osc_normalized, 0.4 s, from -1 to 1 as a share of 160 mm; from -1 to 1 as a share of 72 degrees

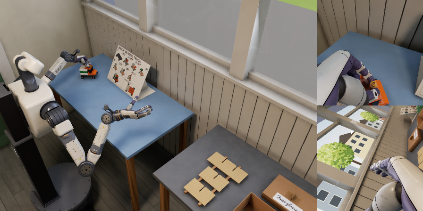R 480 -470 367, 93 -1 36, -2 -100 1, 96, tips 15 -12 123, 21 106 124, 4 106 125, -13 107 122, -28 104 102. L 651 455 114, 42 -45 -79, -73 -68 0, 4, tips 16 -33 124, 16 -60 125, 7 -45 63, -10 -43 56, -22 -41 51. Base. Camera -289 -1476 1410, 51 57 -65, 74 -67 -2

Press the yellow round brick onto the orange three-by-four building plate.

[0.000, 0.000, 0.000, 0.000, 0.000, 0.000, -1.00, 0.000, 0.000, 0.000, 0.000, 0.000, 0.000, 0.000, 0.000, 0.000, 0.000, 0.000, 0.000, 0.000, 0.000, 0.000, -0.004, 0.000, 0.096, 0.000, 0.000, 0.000, 0.67, 0.002, 0.102, 0.009, -0.002, -0.103, 0.009, 0.000, 0.003, 0.013, 0.000, 0.007, 0.013, -0.002, -0.002, 0.007, 0.000, 0.000, 0.000]
